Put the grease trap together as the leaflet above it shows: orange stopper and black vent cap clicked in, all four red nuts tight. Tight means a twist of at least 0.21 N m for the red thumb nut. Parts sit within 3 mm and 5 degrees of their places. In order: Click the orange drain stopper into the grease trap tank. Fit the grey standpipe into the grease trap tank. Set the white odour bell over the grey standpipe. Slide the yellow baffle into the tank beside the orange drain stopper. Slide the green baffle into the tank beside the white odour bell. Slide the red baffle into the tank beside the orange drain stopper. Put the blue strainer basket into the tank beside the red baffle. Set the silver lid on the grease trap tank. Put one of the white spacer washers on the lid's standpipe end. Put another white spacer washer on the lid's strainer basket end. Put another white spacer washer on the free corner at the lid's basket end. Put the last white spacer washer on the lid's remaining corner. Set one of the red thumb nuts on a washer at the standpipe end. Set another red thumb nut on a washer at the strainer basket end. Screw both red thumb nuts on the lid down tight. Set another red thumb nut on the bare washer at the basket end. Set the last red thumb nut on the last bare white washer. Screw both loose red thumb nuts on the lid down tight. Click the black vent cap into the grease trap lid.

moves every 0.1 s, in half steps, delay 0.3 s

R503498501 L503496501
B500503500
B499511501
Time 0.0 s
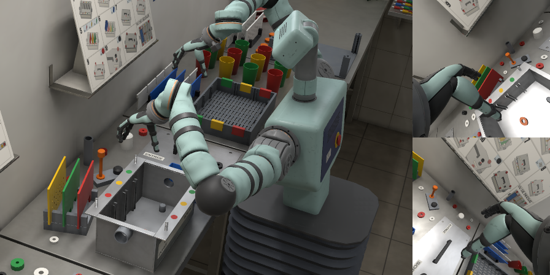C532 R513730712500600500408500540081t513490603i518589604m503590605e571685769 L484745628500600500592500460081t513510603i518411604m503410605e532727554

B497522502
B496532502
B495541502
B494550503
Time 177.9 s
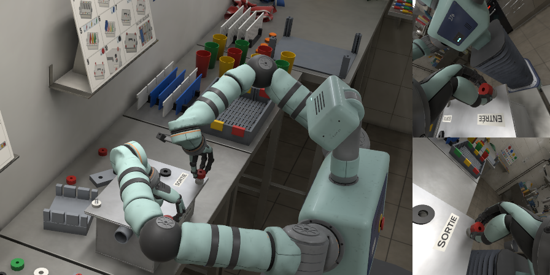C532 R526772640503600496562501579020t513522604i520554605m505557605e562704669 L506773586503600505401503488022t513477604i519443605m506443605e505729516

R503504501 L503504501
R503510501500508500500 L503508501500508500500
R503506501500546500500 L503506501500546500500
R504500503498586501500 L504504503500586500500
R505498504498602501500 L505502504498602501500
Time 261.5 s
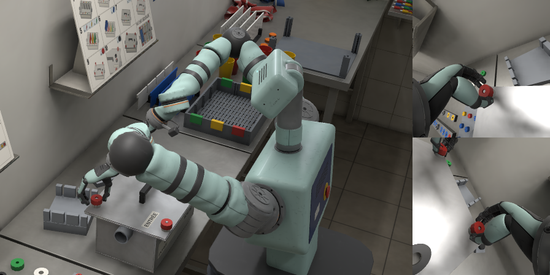C532 R481774657501600500404501472025t513520605i520557606m505559606e548707717 L459774604500600501586500552030t512482604i520440605m505440605e484697548

Rt499513497i499495498m500495498 L501498497i500504500m500504500
Rt500522494i498493497m500493497 Li500504500m500504500
Rt501523493i499492497m500492497 Li500504500m500504500
R500496500500504500500i499491498m500491497 L502498499500502500500i500502500m500499500
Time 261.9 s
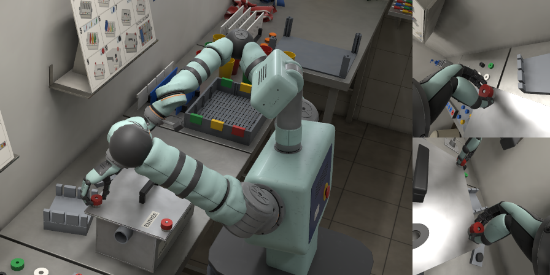C532 R480774657500600500407500463023t514519605i520554606m505556605e549708719 L459774603500600500580500560028t512484604i520443605m505444605e484697551

R500498500500534500500i499490497 L502498499500534500500t501492499m500503499
R503498501500574500500 L503498501500576500500t501485497i499505498m500506497
R502498499500594500500t500516495i498493498m499493497 L504498500500596500500t502479494i498509497m500510496
R502498499500598500500i498493498m499492497 L504498500500600500500t501481495
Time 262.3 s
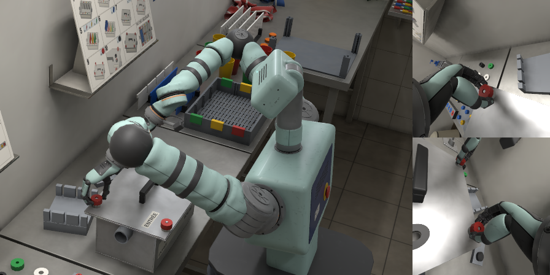C532 R480774657500600500405500468021t514522604i520554605m506556605e549708719 L459774603500600500583500556026t512484604i520446605m505445605e484697551

R503498501500600500500t501517495i498492498m499491497 L504498500502602499500t501481495i498511497m500510496
R503498501502600499500t502516496i499493498m499492497 L504496500502602499500t501484496i499509497m500509497
R504498503502600499500t501507499i500497499m500496499 L506498499500600500500t500493499i500504499m500504499
R505498502500596500500t500499500i500501500m501500500 L506498499499598498500t500501500i500499500m500500499
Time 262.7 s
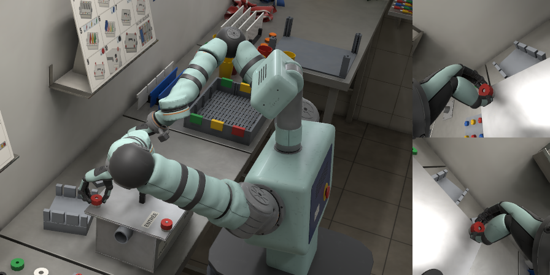C532 R480774657500600499411500546021t512522604i520554605m505557605e539702705 L459774604500600500597500477022t513480604i520445605m505446605e487700530

R505498502500564500500t500499500m500501500 L504496500502564499500t500502500m500499500
Rt500498500i500502500m500502500 Lt500503500i499499500m500499500
R507498501502488499500t500498500i500502500m500502500 L504496500500488500500t500503500i500499500m500498500
R505496502500466500500t500496500i500505500m500504500 L504496500500466500500t500503500i500498500m500497500
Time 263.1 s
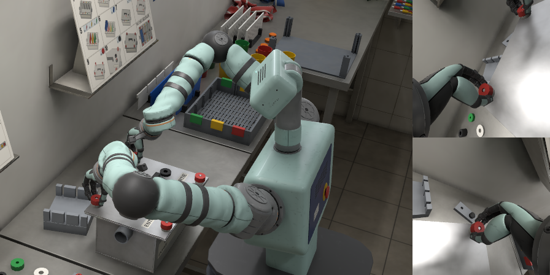C532 R480774657500600499457500590024t512521605i521556606m506559606e531700691 L459774604500600500563500422025t513481604i520443605m505444605e491705517

R504496503500444500500t500496500i499507500m500505500 L503498501500444500500t500501500i500498500
R503498501500422500500i499505500m500503500 L501498502500422500500i500498499m500498499e482480552
R503498501500414500500m500500499 L501498502500412500500m500499500
R503498501498412501500i500500499 L502496504498410501500i500498500m500498500
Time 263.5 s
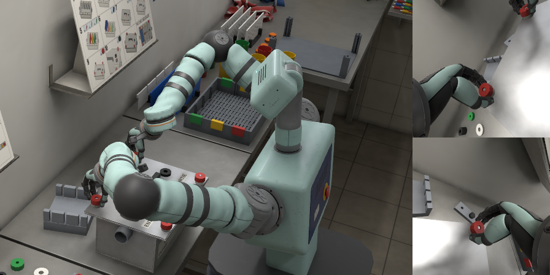C532 R480774657500600500437500578031t512518605i520561606m506562606e533699695 L460774603500600500579500439030t513483604i520441606m505441605e490704520

R501498502498412501500i500499500m500499500 L500496504498410501500m500497500
R501498502500412500500t500503500i500498500m500499500 L501496502498410501500t499498500i500500501m500501500
R503498501499412498500t500505500i500496500m500496500 L502496499498408501500t499495500i500505500m500505500
R504496500497414499500t500505500i500495500m500495500 L501496497498412501500t500500501m500504500
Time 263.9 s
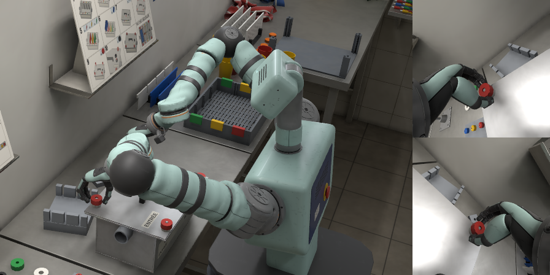C532 R480774657500600500402500522034t512516605i520563605m506563605e542703710 L459774604500600501600500502032t513483604i520438605m505439605e486699536

R502496499498442501500t500505500i500495500m500495500 L502498499499442498500t500501500i500506500m500505500
R499496498498478501500t500505500i500495500m500498500 L502498499499478498500i500505500m500505500
Rt500499500i500495500m500501500 L503498496i500505500m501500500
Rt500506498i500498499m500498499 Lt500499500i500502500m500501500
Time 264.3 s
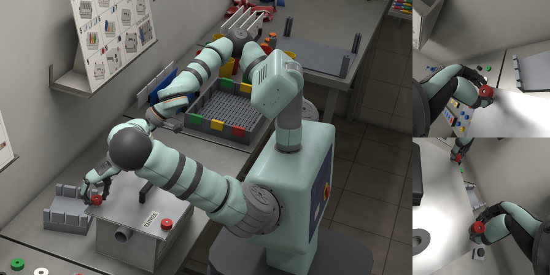C532 R481774657500600500406500465025t512521605i520558605m506559605e549707718 L459774604500600500581500558027t512483605i520443605m505443605e484698550

R502498499500504500500t501515496i499496498m499494498 L504498498500502500500t501492499i499503499m500503499
R503498501500534500500t502519495i499495498m499492498 L503498501500534500500t501484497i499507498m499507498
R501496502500574500500 L503498501500576500500t502479494i498510496m499510496
R499496498500596500500t501516495i499493498 L504498498500598500500t501486497i499508498m500508497
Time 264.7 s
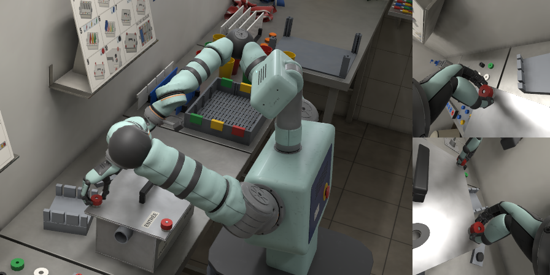C532 R480774657501600500407500464023t512521604i520556605m506557605e549707719 L459774603500600500581500559025t512482604i520445606m505444605e484697551

R499496498501600502500t500516495i499492498m500492497 L504498498500602500500
R500496500501600502500t500518494m500491497 L504498498502602499500t499485496i499509497m500508497
R501496502500600500500t501516495m500492497 L504498498502602499500t499486496i498508497m500507497
R501496502502600499500t500507498i499497499m500497499 L504498498500602500500t499494499i499503499m500503499
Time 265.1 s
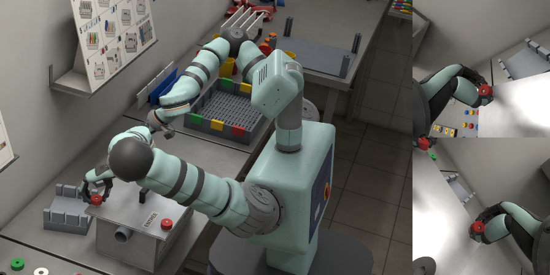C532 R480774657500600499404500528021t513523604i520556605m505557605e541703709 L459774604500600499600500496021t515479604i520446605m505445605e486699535

R503496501502598499500t501500500i500501500m500501500 L505498497500600500500t500501500i500499500m500499500e519518447
R504496500502564499500t500499500i500502500m500502500 L504496498502566499500t500502500
Ri500503500m500502500 Lt500503500i500499500m500499500
R505498502500488500500t500498500i500503500m499502500 L503498501502488499500t499503500i500499500m500498500
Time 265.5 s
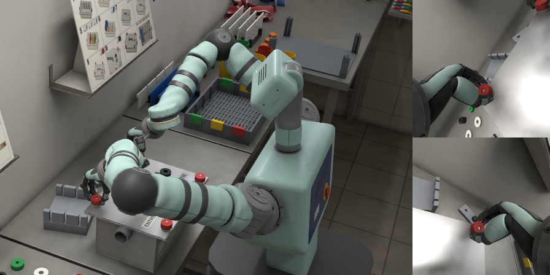C532 R480774657500600499443500582022t513521604i520555605m505557605e534700696 L460774604500600499575499434022t515479604i520445605m505444605e489704521

R504498503500466500500t501496500i500504500m499504500 L504498503500466500500t499505500i499496500m500495500
R504496503500444500500 L504498503500442500500t499503500i499493500m500495500
R503498501498422501500t500497500m500502500e529512559 L501496502500422500500t498501500
R503498501498412501500m501500500 L501496502498412501500i500497500
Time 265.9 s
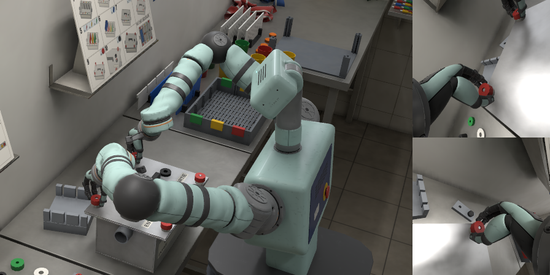C532 R480774657500600500449500586028t513519604i520560605m505561605e532700693 L460774604500600500570500429029t515483604i521442606m505441605e490704519

R502498504500412500500i500501500 L499496503498410501500e480474583
R502496504500412500500 L501496502498410501500i500501500
R503496501498410501500t500502500i500499500m500498500 L502496499498408501500t500498500i500503500m500502500
R504498498498410501500t500505500i500496500m500495500 L502496499498408501500t500495500i500506500m500505500
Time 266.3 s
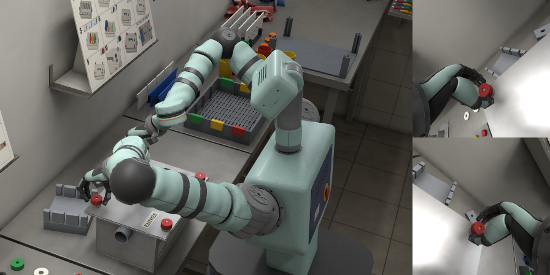C532 R480774657501600500408500539033t513517604i520562605m505563605e539702706 L459774604500600500599500485035t513484604i520436606m505437605e487700531

R502498499498414501500 L502496499498412501500i500506500m500505500
R500498500498442501500t500505500i500496500m500495500 L502498499498440501500t500501500i500507500m500505500
R500496500498478501500t499499500i500496500m500499500 L500498500500476500500i500507500m500505500
R501496497i500496500 L501498497i500507500m500505500
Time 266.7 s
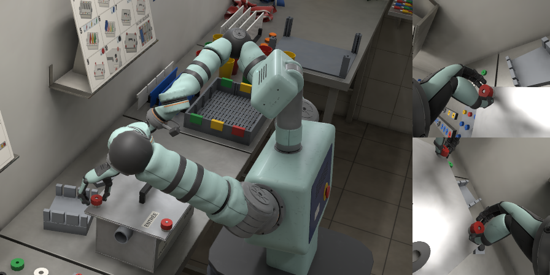C532 R480774657500600500404500472027t513520605i520559605m505559605e548707718 L459774603500600500586500551029t512482604i520441606m505441605e484697549

Rt499507499i499499500m500497499 Li500507499m500500499
Rt501515496i499497499m500494498 Lt500497500i500503499m500501499
Rt501512497i499498499m500495498 Lt501490498i499505498m500504498
R502496499500514500500t501513497i499496499m500495498 L504498500500516500500t501482496i498508497m500508497
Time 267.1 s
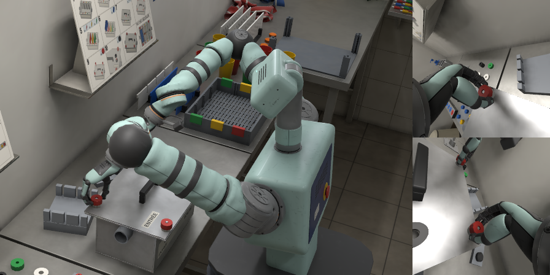C532 R480774657500600500407500463025t513519605i520556605m505558605e549708719 L459774603500600500580500560025t513484604i520448606m505445606e484697551

R501498497500550500500t501514497i499495499m499494498 L504498498500552500500t501482496i498510496m500509497
R503498496500580500500 L504496498500582500500t501483496i498511496
R503496496500590500500t500514496i500494499m499493498 L504496498500592500500t501482495m499509497
R501496497502592499500t501516495i499493498m500492497 L505496497500594500500
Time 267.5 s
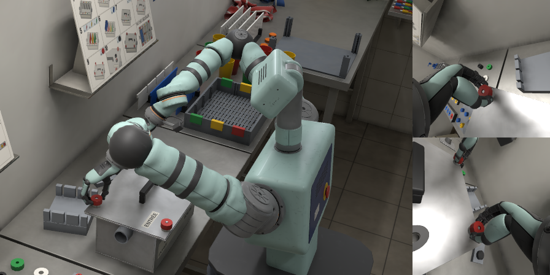C532 R480774657500600500402500480023t513521604i520557605m506557605e547707717 L459774604500600500590500544021t513480604i520448606m505446605e485697547

R501496497502592499500t501518495i499492498m500491497 L505496497500596500500
R502496499500592500500t501511497i499496499m500494498 L504498495502596499500t500489498i498507498m500505498
R504496498501592502500t500502500i500499500m500499500 L504498495502594499500t500499500i500501500m501501500
R504498498502576499500t500499500i500501500m500501500 L504496495500578500500t499501500i500499500m501499500
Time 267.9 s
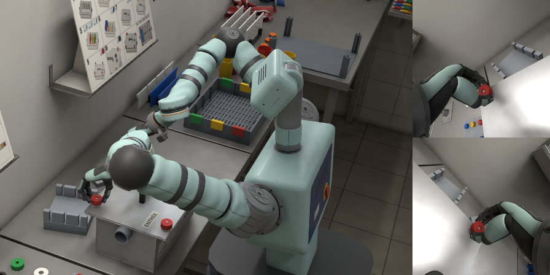C532 R480774657500600499412501547022t512522604i520556605m505557605e538702705 L459774604500600499597500474020t514480604i521448605m505446605e487700529

R504496498502538499500t500498500i500502500m500502500 L503496496500542500500t499502500m500499500
R504498500502500499500t501498500i500503500m500502500 L504498498502502499500t499503500i500500499m500499499
R505498502500472500500t501497500i500503500m500502500 L503498501502472499500t499503500i499500499m500498499
R505498502500448500500t501496500i500504500m500503500 L503498501500446500500t499505500i499494499m500494500e488486533
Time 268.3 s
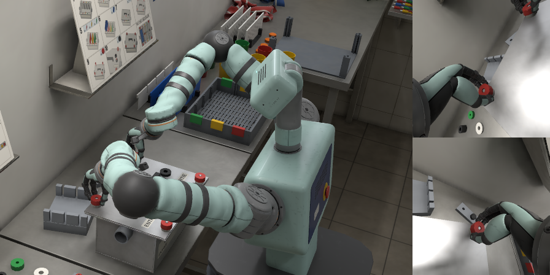C532 R480774657499600500447500585026t512521605i520558605m505560605e532700693 L460774604500600500570500428025t515481604i521444606m506444605e490704518

R503498501500422500500t500496500i500502500 L503496501498418501500t499502500i499492499m500494500
R503498501499402498500m500501500 L501496502498398501500t499500500i499492499
R504498503499396498500t500499500i500501500 L499496503500392500500t499499500i499497500m500499500
R502498504498396501500t500506500i500496500m500495500 L499496503500392500500t499494500i500504500m500504500
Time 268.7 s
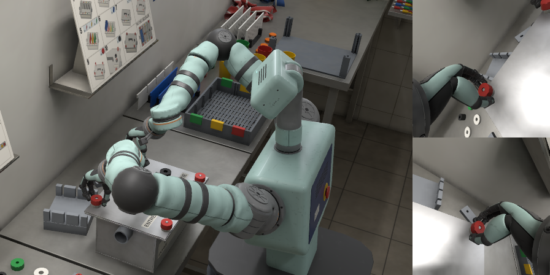C532 R480774656500600500419500559032t513517605i520562605m505563605e536701701 L460774603500600500592500461034t514485604i521439605m505439605e488701525

R503498501498396501500t500506500i500495500 L500498500498392501500i500504500
R502494499498412501500m500494500 L502498499498410501500i500504500m500504500
R499494498498452501500i500495500m500494500 L504496498498452501500t501500500i500504500m500504500
Rt499500500i500495500m500499500 Lt501501500m500504500
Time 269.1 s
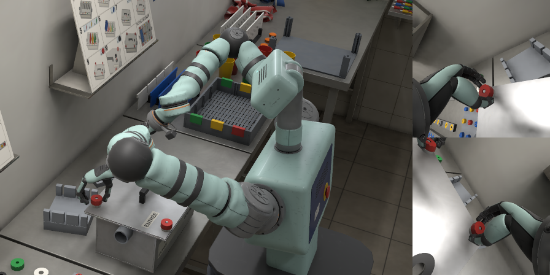C532 R480775657501600500400501493029t513518605i520560605m505561606e544705713 L459774603500600501595499532032t513483604i520438605m505439605e485698540

Rt499504499i500499500m500498499 L501498497500498500500i500504500m500504500
Rt500513497i499497499m500495498 Li500504500m500505500
Rt502521494i499494498m500492497 Lm500499500
R503498501500514500500t502523492i499492497m500491496 L502498499500514500500i500504500m500499500
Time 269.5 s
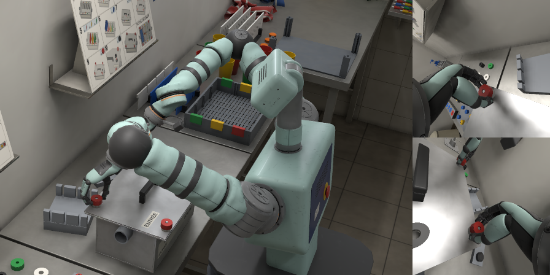C532 R480774657500600500407500463025t513518605i520556606m505557606e549708719 L459774603500600500580500560027t512483605i520443605m505444605e484698551

R502498499500550500500t502523493i499491497m500490496 L502498499500552500500i500502501
R499496498500580500500t502520494i499492497 L503498501500584500500t501493499i499501500m500504499
R501496497500590500500 L504498498500594500500t501488498i499504499m500507498
R501496497501592502500t502522493i499491497 L505498497500594500500t502483496i499507497m500509497
